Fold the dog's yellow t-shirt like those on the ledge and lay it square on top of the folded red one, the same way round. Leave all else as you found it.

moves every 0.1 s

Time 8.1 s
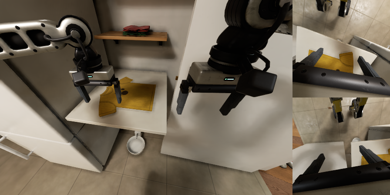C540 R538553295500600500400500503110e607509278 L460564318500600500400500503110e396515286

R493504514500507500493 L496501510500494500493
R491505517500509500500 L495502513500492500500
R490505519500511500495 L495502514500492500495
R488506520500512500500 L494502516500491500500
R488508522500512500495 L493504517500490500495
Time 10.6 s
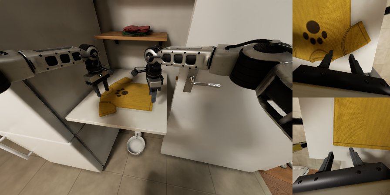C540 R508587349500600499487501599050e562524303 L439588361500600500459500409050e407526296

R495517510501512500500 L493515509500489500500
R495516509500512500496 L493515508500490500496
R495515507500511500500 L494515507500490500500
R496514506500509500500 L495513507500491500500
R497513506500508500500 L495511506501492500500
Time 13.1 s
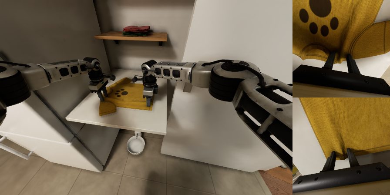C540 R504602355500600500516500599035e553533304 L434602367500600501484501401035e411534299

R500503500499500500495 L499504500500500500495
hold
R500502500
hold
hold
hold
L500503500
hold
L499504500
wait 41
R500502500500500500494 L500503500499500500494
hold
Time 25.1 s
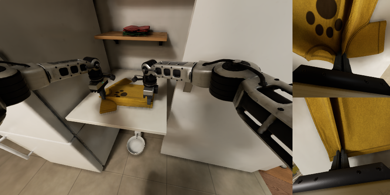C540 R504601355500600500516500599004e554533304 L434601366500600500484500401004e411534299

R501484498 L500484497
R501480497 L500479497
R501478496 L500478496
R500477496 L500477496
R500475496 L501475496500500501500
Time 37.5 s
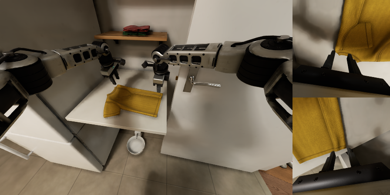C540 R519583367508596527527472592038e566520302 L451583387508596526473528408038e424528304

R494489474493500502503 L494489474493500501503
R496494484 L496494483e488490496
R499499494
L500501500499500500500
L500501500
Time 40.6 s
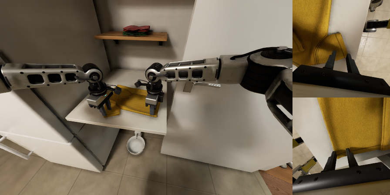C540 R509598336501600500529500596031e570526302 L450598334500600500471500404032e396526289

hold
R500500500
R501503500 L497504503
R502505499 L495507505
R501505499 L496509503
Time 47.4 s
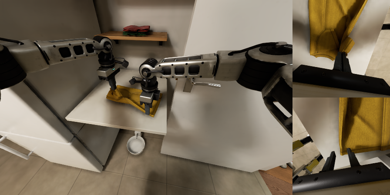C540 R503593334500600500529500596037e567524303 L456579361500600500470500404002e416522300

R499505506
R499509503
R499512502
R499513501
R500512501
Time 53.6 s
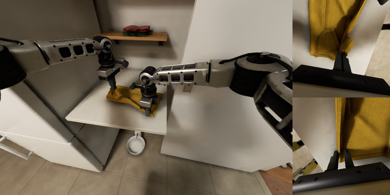C540 R503601335500600500529500596018e565529303 L456579361500600500470500404002e416522300

R500500500500500500491
hold
hold
R500500500500500500497
hold
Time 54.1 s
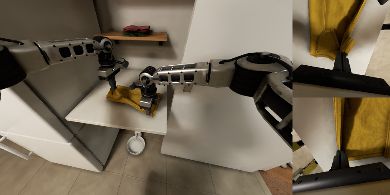C540 R503601335500600500529500596003e565529303 L456579361500600500470500404002e416522300

R500500500500500500506
hold
hold
R500500500500500500495
hold
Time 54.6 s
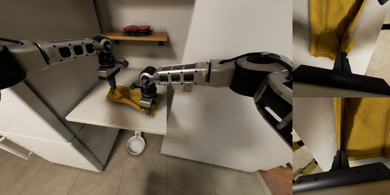C540 R503601335500600500529500596002e565529303 L456579361500600500470500404002e416522300

hold
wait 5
R500498500499500500500
R500496501
R501495502499500500500
R501494502499500501500 L500499501
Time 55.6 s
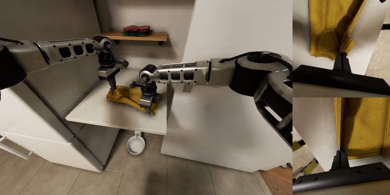C540 R503599336500600498529502596002e565528303 L456579361500600500470500404002e416522300

R501494503498500501500
R501494503 L501500501
R501494503498500500500
R501494504498500501500 L500500502
R501494505497500501500 L501500504
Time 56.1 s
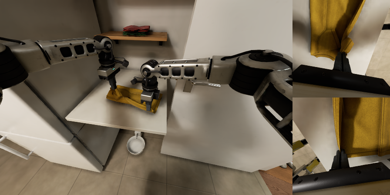C540 R504596338498600495529506595002e565528303 L456579362500600500470500404002e417522301

R502494506496500501500 L502501506501500500500
R502494507496500501500 L503503508502500500500
R503494508496500501500 L503503511
R503495509496500502500 L504504513502500499500
R503496509496500502500 L505505513502500499500
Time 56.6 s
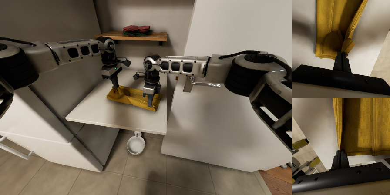C540 R505593342496599487529514595002e563528304 L458581367501600503471503404002e421523302

R502497509495500501500 L504506513502500499500
R502499509495500501500 L504507513503500499500
R503501510496500501500 L504509513
R503502510496500501500 L504511512502500500500
R503503510496500501500 L504512511503500500500
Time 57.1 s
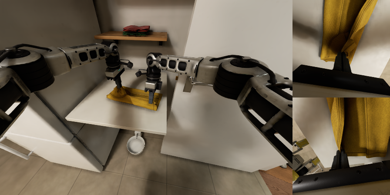C540 R507593347494597478529523593002e557531304 L460586374502600507471507405002e428527305

R503504508496500502500 L502512510503500499500
R502504507496500502500 L502512509502500499500
R502504507496500501500 L503511508502500499500
R502504506497500500500 L503510507502500500500
R502505505497500501500 L502509506502500500500
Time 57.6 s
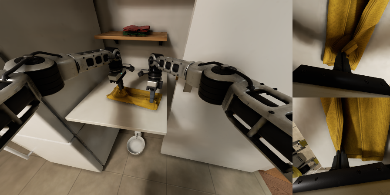C540 R508595351491595471528530591002e547536303 L461592378503599511471511405002e432531306

R502505505497500501500 L501508505
R500505503 L501508504501500499500
R500502500499500500500e479506494 L501507503502500499500
Re486503497 L501505503
hold
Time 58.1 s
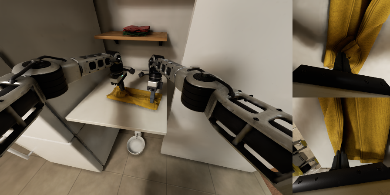C540 R508597352490594468528533590002e535539301 L462596381504599513471514405002e434534306

hold
hold
R500500500
L500500500
hold
hold
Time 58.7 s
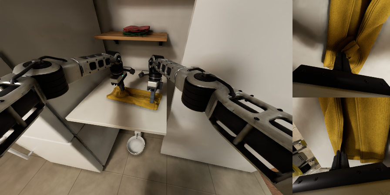C540 R508597352490594468528533590002e536539301 L462596380504599513471514405002e434534306

hold
hold
Re495500499
hold
hold
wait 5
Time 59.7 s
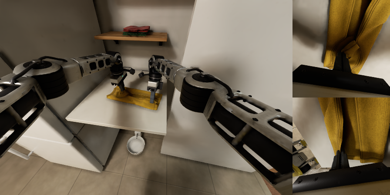C540 R508597352490594468528533590002e535539301 L462596380504599513471514405002e434534306

hold
R500501500e494501498 L500500502
R501502500500500500512e491502497 L501500504500500500512
R501502503502500500500e506501502 L502500505
R501502505504500499516e524499508 L502500506500500500516
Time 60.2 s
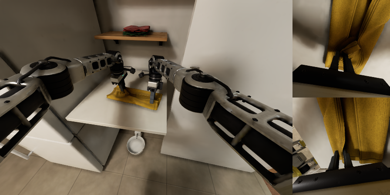C540 R509598353491595470528531591024e534540300 L462596382504599513471514405026e437535307

R502501506505500499500e530497508 L502500507
R501500507507500499506 L502500507500500500506
R502501506507500498500 L502500508502500500500
R501497505508500498504 L502497509504500499500
R501493503508500498500 L501492508505500499500
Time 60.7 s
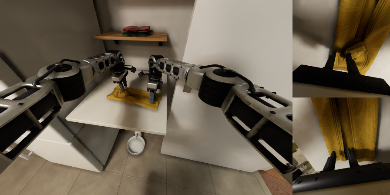C540 R509597356494598483528518594034e548538304 L463595386505598517471517406032e445536307

R501487502507500499500 L501486506504500499500
R502480499507500499500 L500479500
R504476495507500499504 L498474493499500500500
R505477492506500499500 L496474485498500501500
R505480489506500499500 L495478479497500501500
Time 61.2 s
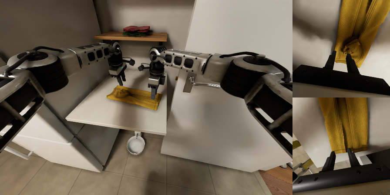C540 R511586354496600496529505596038e562530304 L462583383504598517471518406032e436529306

R505485487504500499500 L489483478496500501500
R506490488502500499500 L487488480496500500500
R504495493 L491494488
R501499498500500500503 L497499496499500500500
L500500500
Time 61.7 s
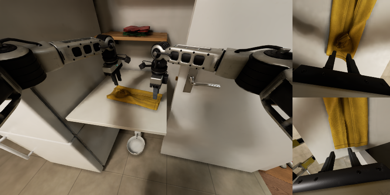C540 R513583350497600500529501596041e569527303 L458579376504599513471514405032e425524304

hold
hold
hold
L499502499499497500500
L498504497499493500500
L497505496499491500500
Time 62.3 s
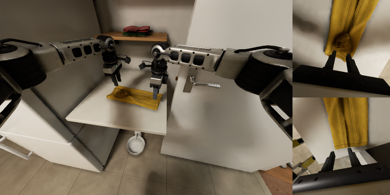C540 R513583350497600500529501596041e569527303 L458580375503599512478513403032e425524304

L496505496498489500500
L496506495498488500500
L497507495498487499500
L497508495498486499500
L497508495498486500500
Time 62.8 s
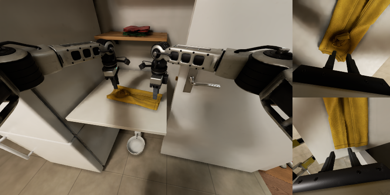C540 R513583350497600500529501596041e569527303 L456583373501600509502509400032e423525303

L497508496498485500500
L497509496497484499500
L497509496497484499500
L498509496498484500500
L498510497498484500500
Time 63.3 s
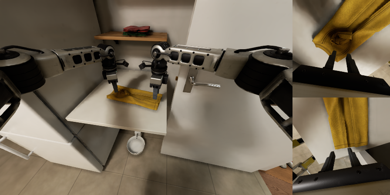C540 R513583350497600500529501596041e569527303 L454588370500600505533505406032e422527303

L498510498497484500497
L499510498497484499497
L500509498498485499500
L500509499498488500500
L500509500499492500500
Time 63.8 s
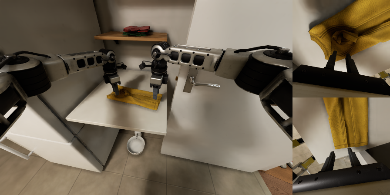C540 R513583350497600500529501596041e569527303 L454594370500600500557500418029e424530304

R500500500 L501509500500496500500
L501508500
L501508501500500500500
L501508501
L501507501
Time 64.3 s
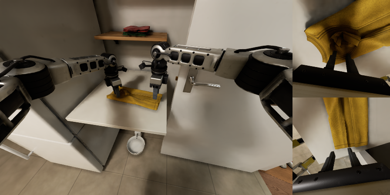C540 R513583350497600500529501596041e569527303 L454598370500600500559500419029e425533304

L501505501
L504503503
L507501505500500499500
L508500505
L507500505501500499500
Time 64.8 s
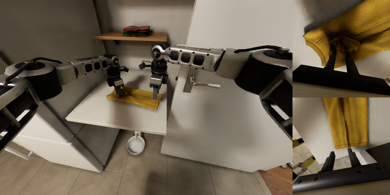C540 R513583350497600500529501596041e569527303 L457599372501600500559499419029e429534305

L508500505
L508500506501500499500
L508500506
L507500505501500499500
L508500505
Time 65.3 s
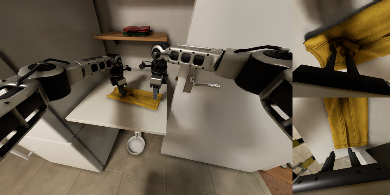C540 R513583350497600500529501596041e569527303 L461599375503600502558500419029e435535306

L507499506501500499500
L508500506
L508500506501500499500
L508500506502500498500
L508500506503500497500
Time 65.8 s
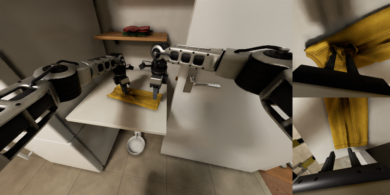C540 R513583350497600500529501596041e569527303 L466599378506600504558500419029e442537307

L509500507503500495500
L510499507503500495500
L510499507504500495500
L509499507504500495500
L508499507504500494500
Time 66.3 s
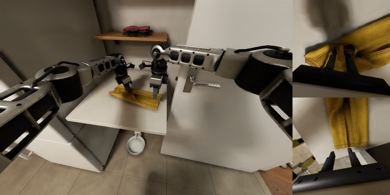C540 R513583350497600500529501596041e569527303 L471599382515598511559500419029e443537307

L510499507504500494500
L509499506504500495500
L508499506504500495500
L506496505503500495500
L506492504503500496500
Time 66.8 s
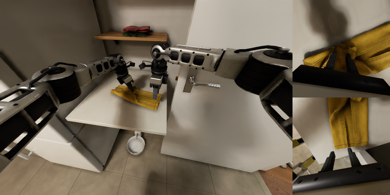C540 R513583350497600500529501596041e569527303 L475597385525595518558500419029e441538307

L505488503503500497500
L502485502502500497500
L498481500
L496481498
L498488497
